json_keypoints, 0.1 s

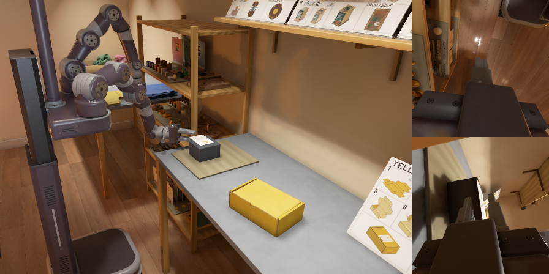R 547 -117 84, 71 -70 1, -1 1 100, 28. L 382 220 182, 1 0 -100, -100 -1 -1, 0. Base. Camera -180 -1474 756, 47 79 -40, 86 -50 2
{"right": {"points": [461.5, -33.0, 83.3, 547.0, -117.5, 60.5, 546.7, -117.1, 108.4]}, "left": {"points": [380.9, 219.7, 301.8, 371.7, 219.9, 181.8, 391.7, 220.0, 181.9]}, "base": [0.0, 0.0, 0.000]}

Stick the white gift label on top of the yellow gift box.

{"right": {"points": [466.0, -37.7, 83.2, 551.4, -122.3, 60.5, 551.2, -121.8, 108.4]}, "left": {"points": [380.8, 219.8, 301.9, 371.3, 220.0, 181.8, 391.8, 220.1, 181.9]}, "base": [0.0, 0.1, 0.000]}
